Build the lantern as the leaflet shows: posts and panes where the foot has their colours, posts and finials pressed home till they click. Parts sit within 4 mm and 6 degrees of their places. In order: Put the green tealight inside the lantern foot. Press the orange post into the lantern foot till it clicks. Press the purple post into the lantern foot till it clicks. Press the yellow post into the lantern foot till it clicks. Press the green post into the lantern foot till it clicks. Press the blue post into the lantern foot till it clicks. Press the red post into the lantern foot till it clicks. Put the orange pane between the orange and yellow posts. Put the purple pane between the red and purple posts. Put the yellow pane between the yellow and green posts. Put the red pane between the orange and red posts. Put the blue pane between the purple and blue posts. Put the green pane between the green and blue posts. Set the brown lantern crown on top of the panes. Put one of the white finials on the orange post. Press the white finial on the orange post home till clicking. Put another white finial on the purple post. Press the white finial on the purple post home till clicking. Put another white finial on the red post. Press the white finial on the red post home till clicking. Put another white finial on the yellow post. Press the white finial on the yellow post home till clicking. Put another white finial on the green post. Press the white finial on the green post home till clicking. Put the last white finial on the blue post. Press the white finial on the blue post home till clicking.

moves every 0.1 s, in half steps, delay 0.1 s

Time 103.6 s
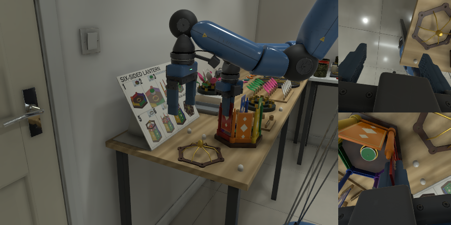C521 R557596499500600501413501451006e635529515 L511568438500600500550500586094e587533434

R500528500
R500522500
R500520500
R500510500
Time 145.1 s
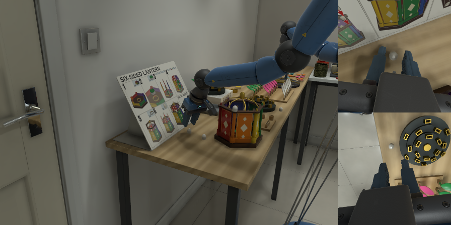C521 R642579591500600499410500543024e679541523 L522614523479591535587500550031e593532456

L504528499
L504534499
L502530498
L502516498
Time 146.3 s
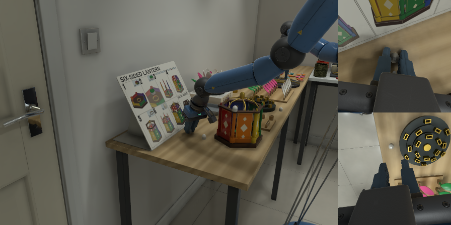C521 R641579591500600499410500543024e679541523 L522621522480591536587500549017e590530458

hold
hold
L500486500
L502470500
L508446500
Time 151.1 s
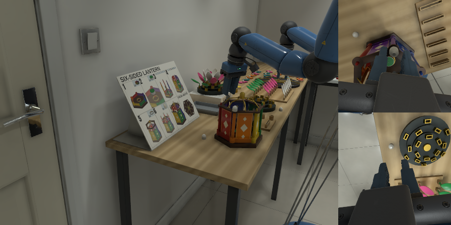C521 R641579591500600499410500543024e679541523 L562581525493599513587500550027e609537453

L500498500479500486500
L500500498486500493500
L500500500
hold
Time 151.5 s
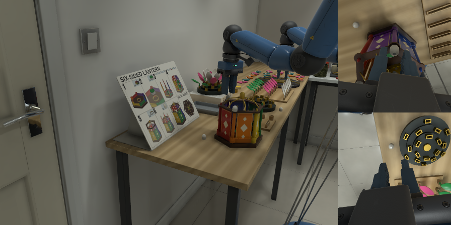C521 R642579591500600499410500543024e679541523 L562580525500600500586500550027e606535459

L502498500500500500473
hold
hold
hold
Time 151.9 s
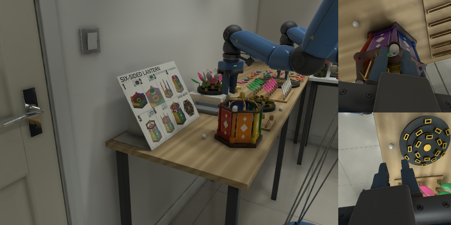C521 R642579591500600499410500543024e679541523 L562580525500600500586500550020e606534459

hold
hold
L500500500
L500508500
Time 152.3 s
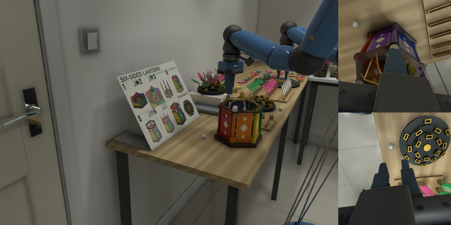C521 R642579591500600499410500543024e679541523 L562580525500600500586500550000e606534459

L500518500
L500524498
L500528498
L502530498
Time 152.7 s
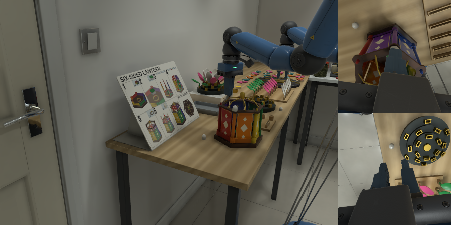C521 R642578590500600500410500543024e679540523 L562582525499600501586500550000e606534459

L502534498
hold
hold
hold
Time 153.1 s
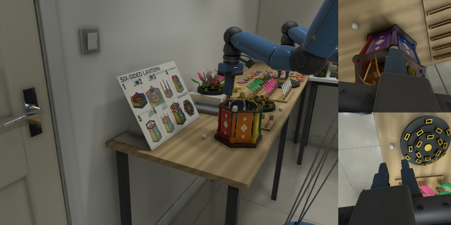C521 R642578590500600500410500543024e679540523 L562582525499600501586501550000e606534459

L501534496
L501532496
L501518496
L499504496
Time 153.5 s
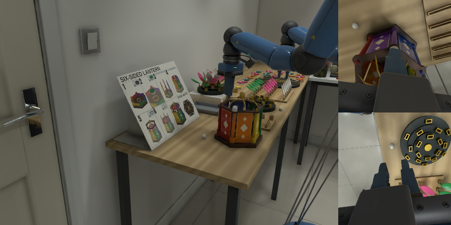C521 R642579590500600500410500543024e679541523 L562582525499600500586501550000e606535459

L495484497502504500500
L491466494507506503531
L476466482511510506500
L459482470516514507500
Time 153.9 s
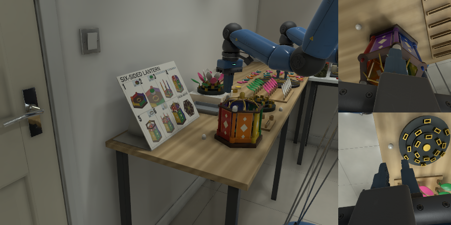C521 R641579591500600499410500543024e679541523 L560578524498600504588500547000e606535458

L443502459520518508500
L430518455522522510500
L428530457522522510500
L435540460524520507500
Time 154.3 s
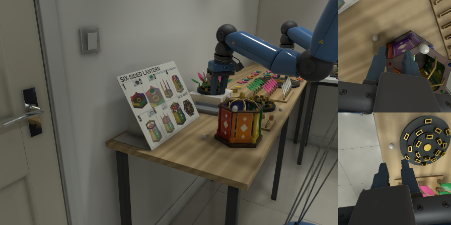C521 R642578590500600499410500543024e679541523 L547579515494598520594499534031e606537450

L451554467524520507500
L465566477524520507500
L481576487524520507500
L495584495524522505500
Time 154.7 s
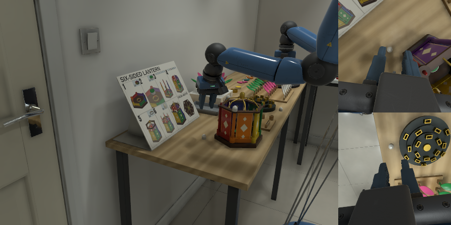C521 R641579591500600499410500543024e679541523 L537592509494592538598499519031e607538443

L500588500525522503500
L500582500523520503500
L500560500517514503500
L500538500512510500500
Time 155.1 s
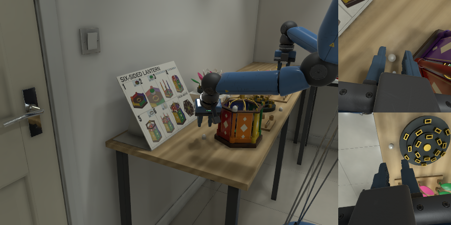C521 R642579591500600499410500543024e679541523 L537610509498584554600500503031e606538441

L502518500
hold
hold
hold
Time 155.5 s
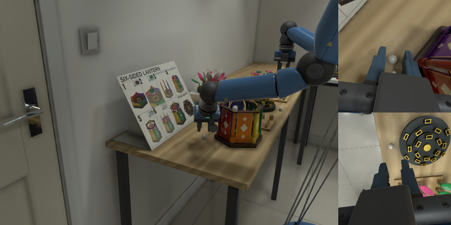C521 R642579591500600499410500543024e679541523 L537613509500582557600499500031e604538441

hold
L500514500500500502500
L502530500
L502534500
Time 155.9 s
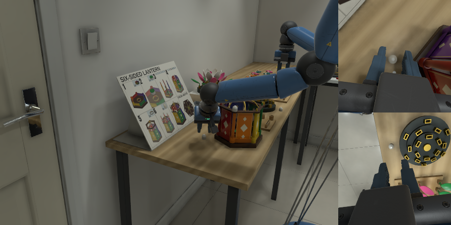C521 R642579591500600499410500543024e679541523 L537615509500582557600500500031e604538441

L500528498
L500516498
hold
L500500500
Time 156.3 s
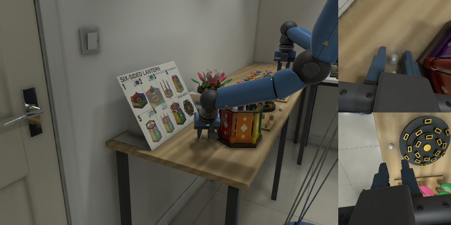C521 R641579591500600499410500543024e679541523 L537620508500582558600500500031e601537443

L502500500500500500469
hold
hold
hold
hold
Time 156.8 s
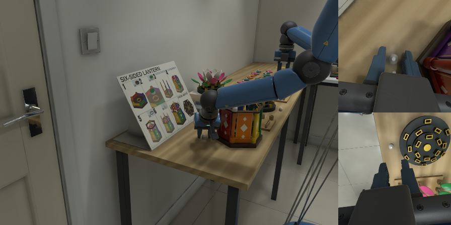C521 R642579591500600499410500543024e679541523 L537620508500582558600500500026e601537442

hold
hold
hold
L500486500
L500466500
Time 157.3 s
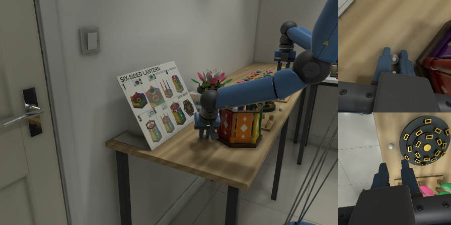C521 R641579591500600499410500543024e679541523 L537619508500582558600500500017e602537442

L500440500500494500500
L500420500500488500500
L500406500500486500500
L502400500500486500500
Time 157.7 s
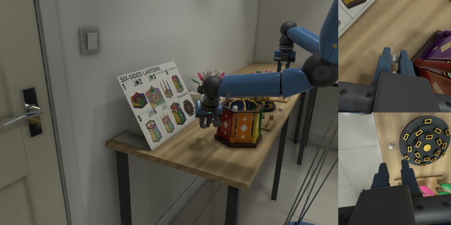C521 R641579591500600499410500543024e679541523 L537606508496582557600501506017e607539440

L506402501502486500500
L515406503502486500500
L529422504500486500500
L544440503500488500500
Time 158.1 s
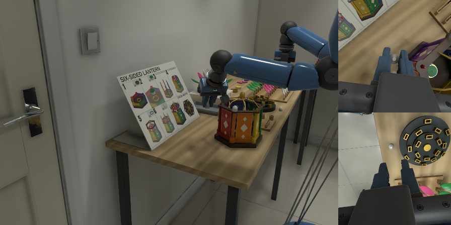C521 R641579591500600499410500543024e679541523 L539585509490582557599501517017e614540437

L556462503502490500500
L556478503502490500500
L539496502
L518508500500498498500
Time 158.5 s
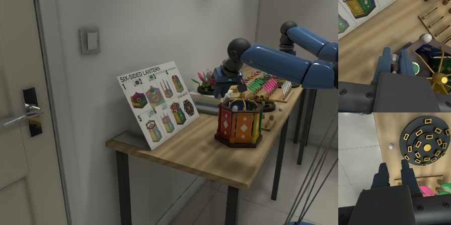C521 R642579591500600499410500543024e679541523 L550578509485582556597501525017e623541432

L506508501500498498500
hold
hold
hold
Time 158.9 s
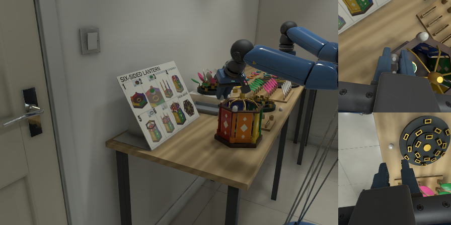C521 R641579591500600499410500543024e679541523 L552579509485582556597500526017e625541430

L500508498
L498516498
L498518500
L500516500
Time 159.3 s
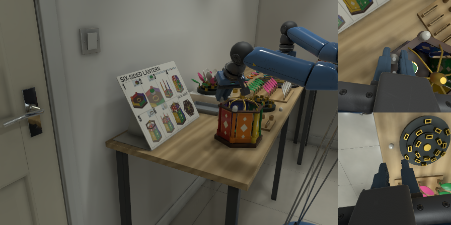C521 R642579591500600499410500543024e679541523 L552582509485582556597500526017e625541430

L500516500
L500514500
hold
hold
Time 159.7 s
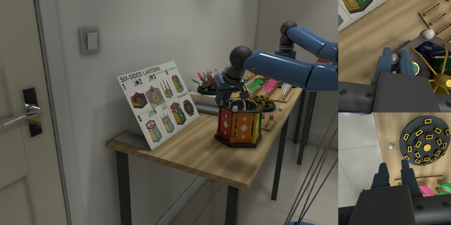C521 R642579591500600499410500543024e679541523 L552584509485582556597500526017e625541430

L500504500
hold
L500504500500502500510
hold
hold
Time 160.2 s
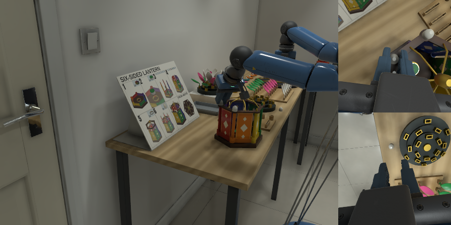C521 R642579591500600499410500543024e679541523 L552584509485581556597500525017e625541430

hold
L500498500
L500484500
L502472498498500498500
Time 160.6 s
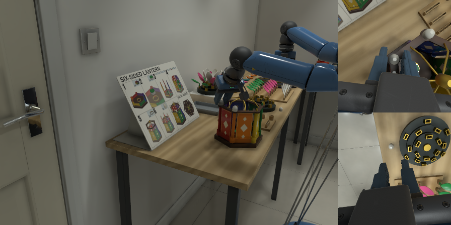C521 R641579591500600499410500543024e679541523 L552584509485582556597500525027e625541430

L503478493487500496500
L504492489474500495500
L500498492468500492500
L500500498467500490500
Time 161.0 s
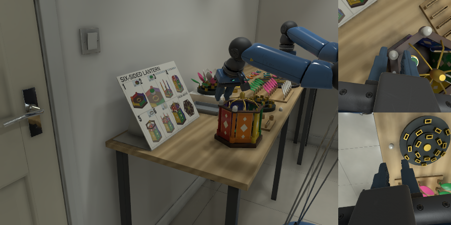C521 R642579591500600499410500543024e679541523 L552580507488588545597501525027e623541432

L500500500470498492500
L500500500470500492500
L500500500468500492500
L500498500468500492500
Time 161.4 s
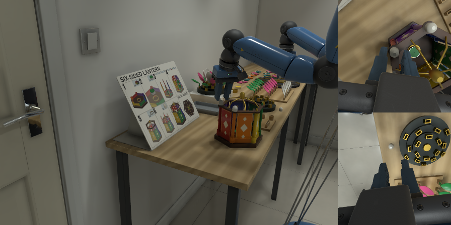C521 R641579591500600499410500543024e679541523 L552581507494598520597500525027e612539442

L500498500470500492500
L500500500472500491500
L500500500481500496500
hold
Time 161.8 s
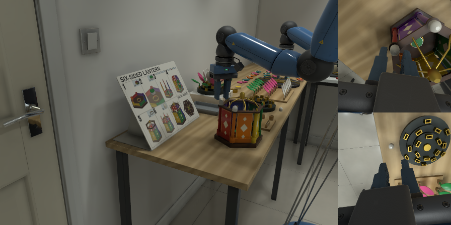C521 R642579591500600499410500543024e679541523 L552581508499600501597500525027e607537449

hold
L502498498502500500473
hold
L500500500
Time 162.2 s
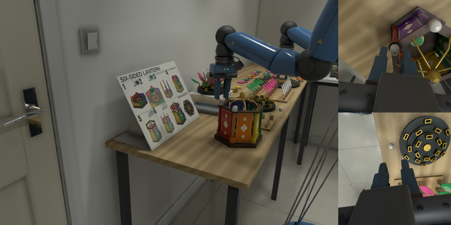C521 R642579591500600499410500543024e679541523 L552580507499600500597500525027e606537450

hold
hold
hold
L500500500
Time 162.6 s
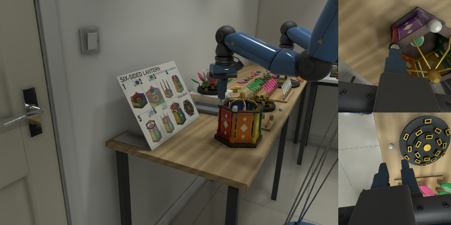C521 R641579591500600499410500543024e679541523 L552580508499600500597500525000e606537450

L500508500
L500518500
L500524500
L502526498
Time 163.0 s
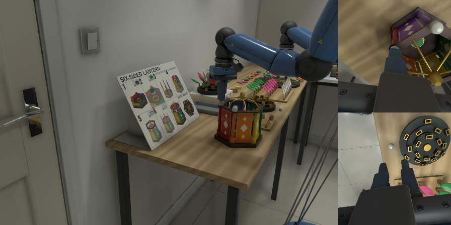C521 R642578591500600499410500543024e679540523 L552582508499600501597501525000e606537450

L502530498
L500534498
hold
L499534496497500496500
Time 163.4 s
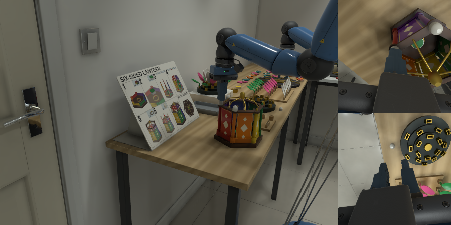C521 R642578590500600500410500543024e679540523 L552582508498600501597501525000e606537450

hold
hold
R482506504500504500507 L502516498
R469516506500508500500 L501500496
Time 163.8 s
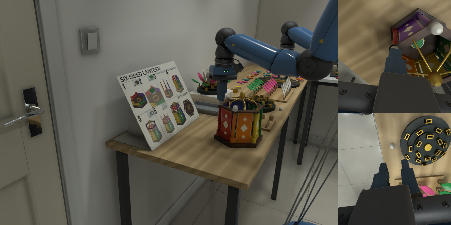C521 R642579590500600500410500544024e679541523 L552582508499600501597501525000e606537450

R449530510500514500500 L500480490498496498500
R434540515500520500500 L500464478500490500531
R427546515500522500500 L499464447500482500500
R423548514500524500500 L499476416500474500500
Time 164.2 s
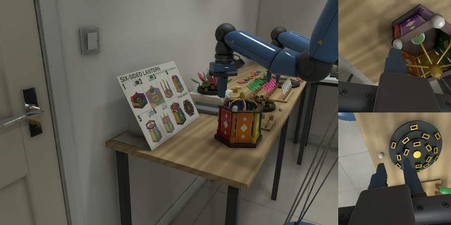C521 R629586593500600499416500554031e676541528 L552577504500600500595500530000e606537449

R421550512500526500500 L497490396500470502500
R419550512500524502500 L496498391500470502500
R417550515502524502500 L494504389500470500500
R418552517500524500500 L494506391500468500500
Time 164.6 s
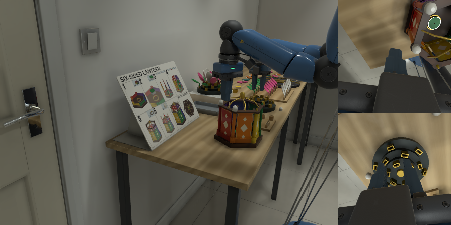C521 R610599596500600500429500570031e665539539 L551575478499600501585500553011e616540436

R418552517500524500500 L494508391498468500500
R420550516500524502500 L496508391498470498500
R424548515500524502500 L496508391498470498500
R429544514500522502500 L496506389498468500500
